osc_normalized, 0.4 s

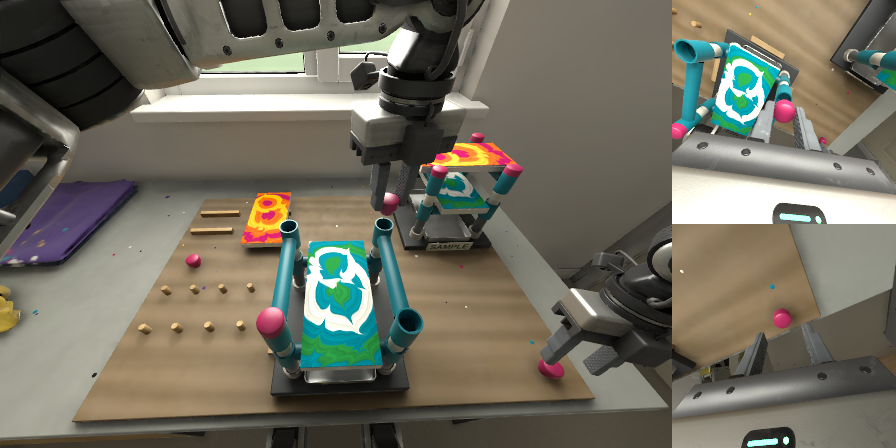R 203 -366 77, -20 6 -98, -26 -97 0, 50. L 369 -88 264, 0 1 -100, 25 -97 -1, 27. Base. Head -2 45. Camera 121 -3 463, 71 -3 -71, -4 -100 0

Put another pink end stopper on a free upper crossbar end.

[0.000, 0.000, 0.000, 0.000, 0.000, 0.000, 0.09, -0.008, 0.002, -0.051, -0.009, -0.004, 0.001, 0.68, 0.000, 0.000, 0.000, 0.000, 0.000]
